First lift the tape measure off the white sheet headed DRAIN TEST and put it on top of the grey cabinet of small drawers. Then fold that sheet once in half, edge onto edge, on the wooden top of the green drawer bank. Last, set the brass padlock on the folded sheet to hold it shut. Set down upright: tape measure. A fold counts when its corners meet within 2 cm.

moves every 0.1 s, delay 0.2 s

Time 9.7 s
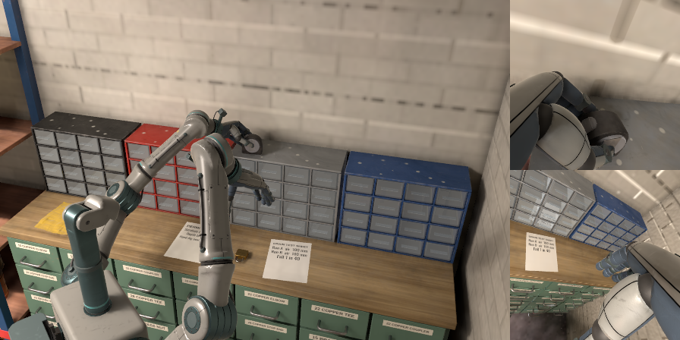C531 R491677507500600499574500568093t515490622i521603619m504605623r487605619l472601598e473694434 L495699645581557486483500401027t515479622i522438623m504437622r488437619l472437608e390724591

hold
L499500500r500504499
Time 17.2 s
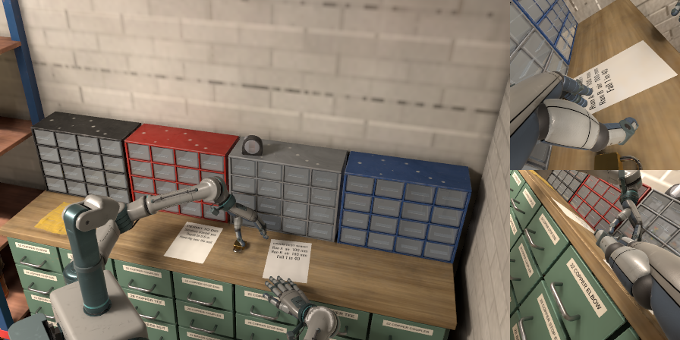C531 R517791530477588541457453577026t555604575i527640592m504650597r482642592l460621581e498771421 L492773601510599486400510501056t570447608i525373606m504379618r486391616l468402601e381750598

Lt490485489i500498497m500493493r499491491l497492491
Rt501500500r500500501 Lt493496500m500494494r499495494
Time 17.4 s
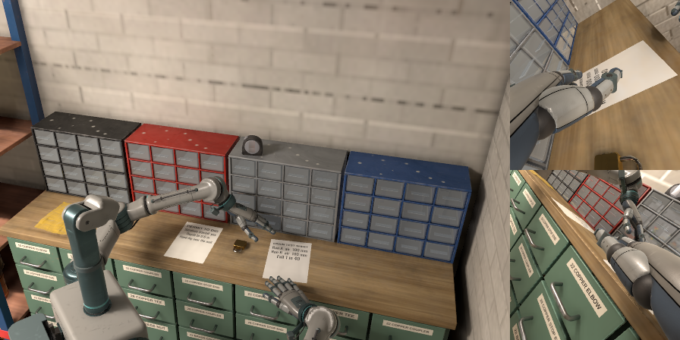C531 R517791530477588541457453577026t556604574i527640592m504650597r483641593l460621580e498771421 L492773601510599486400510501031t567405579i527361593m504358604r483365600l462385587e381750598

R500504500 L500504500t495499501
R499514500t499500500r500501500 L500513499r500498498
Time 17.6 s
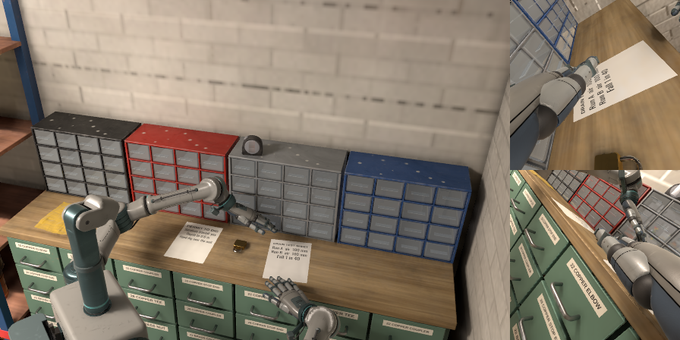C531 R517791530477588541457453577026t556604574i527640592m504650597r483641592l460621580e498771421 L492773601510599486400510501026t560397573i527360592m504354601r483362596l461381582e381750598

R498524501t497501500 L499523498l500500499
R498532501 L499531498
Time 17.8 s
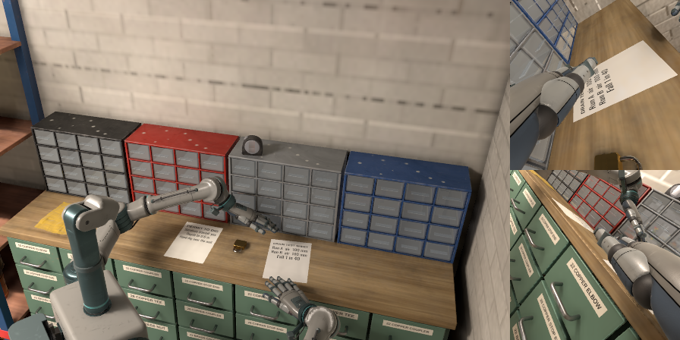C531 R517793530477588541457453577027t557604574i527640592m504650597r483641593l460621580e498772421 L492774601510599486401510501027t556396574i527360592m504351597r482359593l461380582e380751598

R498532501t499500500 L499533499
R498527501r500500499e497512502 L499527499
